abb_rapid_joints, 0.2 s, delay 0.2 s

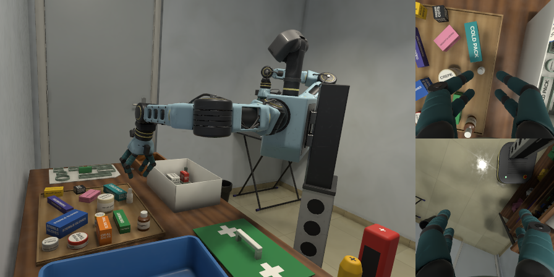R joints 44 133 -22 127 -49 94 103, 263 -394 328, 0 0 -100, 0 100 0, 112, tips 19 -66 131, 19 66 131, -19 66 131, -19 -66 131. L joints 109 83 -114 109 -93 70 -87, 469 388 128, 25 -6 -97, -38 -92 -4, 37, tips 19 27 131, 19 -26 131, -19 -26 131, -19 26 131. Torso joints 654. Base. Camera -146 1064 439, 44 -88 -19, -88 -47 8
T_ROB_R: MoveAbsJ [44.4,132.9,-22.1,126.7,-48.5,94.1,103.4], vmax, fine, tool0;
T_ROB_R: g_MoveTo 111.7;
T_ROB_R: Set_thumb [18.6,-65.8,131.2];
T_ROB_R: Set_index [18.6,65.7,131.2];
T_ROB_R: Set_middle [-18.6,65.7,131.2];
T_ROB_R: Set_ring [-18.6,-65.7,131.2];
T_ROB_L: MoveAbsJ [109.2,83.4,-114.0,109.4,-92.8,70.1,-86.6], vmax, fine, tool0;
T_ROB_L: g_MoveTo 36.8;
T_ROB_L: Set_thumb [18.6,26.7,131.4];
T_ROB_L: Set_index [18.6,-26.3,131.0];
T_ROB_L: Set_middle [-18.6,-26.3,131.0];
T_ROB_L: Set_ring [-18.6,26.4,131.2];
Set_torso [654.1];
Set_base [0.0,0.0,0.0];

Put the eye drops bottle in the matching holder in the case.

T_ROB_R: MoveAbsJ [44.5,133.0,-22.2,126.8,-48.5,94.1,103.4], vmax, fine, tool0;
T_ROB_L: MoveAbsJ [105.1,83.4,-115.7,105.9,-93.6,64.8,-95.5], vmax, fine, tool0;
T_ROB_L: g_MoveTo 36.9;
T_ROB_L: Set_thumb [18.6,26.9,131.4];
T_ROB_L: Set_index [18.6,-26.6,131.1];
T_ROB_L: Set_middle [-18.6,-26.6,131.0];
T_ROB_L: Set_ring [-18.6,26.1,131.3];
Set_base [0.0,0.1,0.0];
